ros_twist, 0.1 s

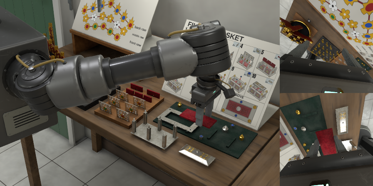R 550 -350 98, 0 0 -100, -97 -23 0, 49. L 536 318 287, 0 0 -100, 64 -77 0, 110. Base. Camera -223 -975 788, 54 66 -52, 78 -63 1

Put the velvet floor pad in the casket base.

right_twist: {linear: {x: -0.173, y: 0.159, z: 0.001}, angular: {x: 0.01, y: 0.01, z: -0.04}}
right_gripper: {position: 0.039}
left_twist: {linear: {x: 0.000, y: 0.000, z: 0.000}, angular: {x: 0.00, y: 0.00, z: 0.00}}
left_gripper: {position: 0.110}
cmd_vel: {linear: {x: 0.000, y: 0.000}, angular: {z: 0.00}}
